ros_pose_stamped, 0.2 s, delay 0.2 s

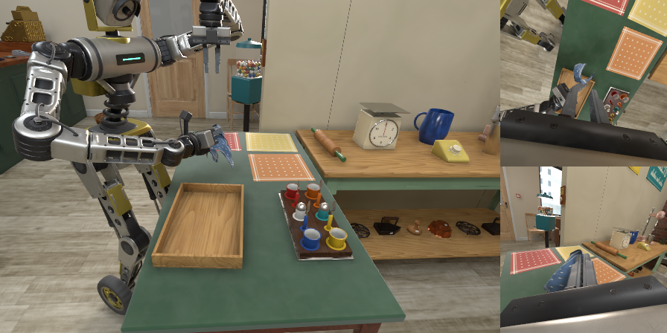R 441 20 224, 6 100 0, 93 -6 36, 2. L 395 62 411, 0 0 -100, 80 59 0, 22. Base. Camera 909 -700 543, -38 80 -46, 89 45 4
right_pose: {position: {x: 0.4407, y: 0.0199, z: 0.2244}, orientation: {x: -0.418, y: -0.569, z: -0.596, w: 0.383}}
right_gripper: {position: 0.0017}
left_pose: {position: {x: 0.3949, y: 0.0619, z: 0.4115}, orientation: {x: 0.450, y: 0.893, z: -0.001, w: 0.001}}
left_gripper: {position: 0.0217}
base: {forward: 0.0000, left: 0.0000, turn_left: 0.000}

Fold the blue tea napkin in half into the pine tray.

right_pose: {position: {x: 0.4405, y: 0.0177, z: 0.2275}, orientation: {x: -0.431, y: -0.583, z: -0.579, w: 0.374}}
right_gripper: {position: 0.0000}
left_pose: {position: {x: 0.3922, y: 0.0701, z: 0.4072}, orientation: {x: 0.377, y: 0.926, z: -0.012, w: -0.008}}
